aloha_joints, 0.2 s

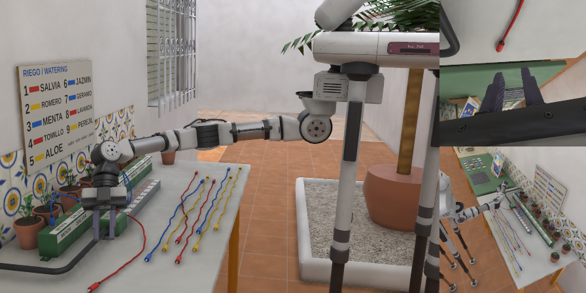R joints -16 83 -85 52 114 -66 122, 676 574 115, -31 56 -77, -88 -48 0, 26. Torso joints 652. Base. Camera 89 1435 592, 31 -92 -23, -95 -32 2
[-0.275, 1.454, -1.483, 0.911, 1.993, -1.160, 2.134, 0.24, 0.652, 0.000, 0.000, 0.000]

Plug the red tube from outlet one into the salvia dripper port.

[-0.223, 1.415, -1.522, 1.040, 1.916, -0.981, 2.328, 0.24, 0.652, 0.000, 0.000, 0.000]
